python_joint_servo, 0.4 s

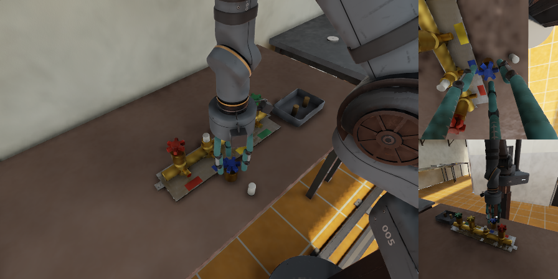R joints 40 2 38 141 -2 2 -113, 364 -262 70, 0 0 -100, -95 30 0, 58. Torso joints 816. Base. Camera 364 92 552, 10 -67 -74, -99 -9 -6
arm.servo_j([0.692, 0.030, 0.664, 2.454, -0.038, 0.031, -1.969])
arm.gripper.move(0.058)
torso.move(0.816)
base.move(0.000, 0.000, 0.000)

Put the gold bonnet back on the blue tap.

arm.servo_j([0.687, 0.042, 0.821, 2.437, 0.013, -0.139, -1.924])
